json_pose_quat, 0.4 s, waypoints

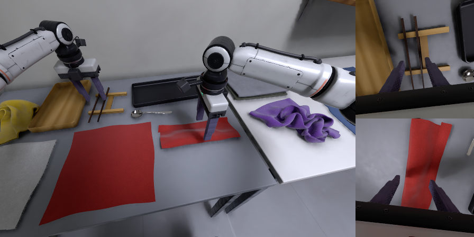R 473 -92 62, 0 0 -100, 98 19 0, 80. L 640 356 60, 8 1 -100, 12 -99 0, 56. Base. Head 0 48. Camera 149 0 467, 67 0 -74, 0 -100 0
{"right": {"position": [0.473, -0.092, 0.062], "rotation": [0.000, -0.638, -0.770, -0.002], "gripper": 0.080}, "left": {"position": [0.640, 0.356, 0.060], "rotation": [0.004, -0.997, -0.062, -0.042], "gripper": 0.056}, "base": [0.000, 0.000, 0.000], "head": [-0.001, 0.839]}

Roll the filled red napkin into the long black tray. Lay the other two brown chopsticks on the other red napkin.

{"right": {"position": [0.470, -0.092, 0.039], "rotation": [0.001, -0.638, -0.770, -0.002], "gripper": 0.072}, "left": {"position": [0.641, 0.355, 0.043]}}
